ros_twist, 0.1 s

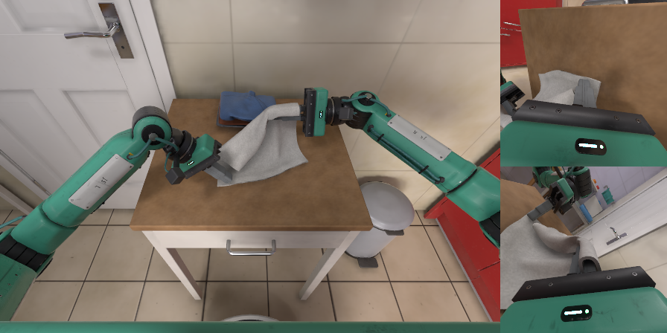R 619 -61 916, 0 100 -5, 41 5 91, 3. L 496 58 818, 0 -64 -77, 1 77 -64, 0. Base. Head 0 50. Camera 132 0 1296, 64 0 -77, 0 -100 0

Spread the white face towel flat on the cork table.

right_twist: {linear: {x: -0.026, y: 0.005, z: -0.028}, angular: {x: -0.03, y: 0.16, z: -0.09}}
right_gripper: {position: 0.004}
left_twist: {linear: {x: -0.059, y: 0.013, z: 0.000}, angular: {x: 0.00, y: 0.00, z: 0.00}}
left_gripper: {position: 0.005}
cmd_vel: {linear: {x: 0.000, y: 0.000}, angular: {z: 0.00}}
head: {pan: 0.00, tilt: 0.00}
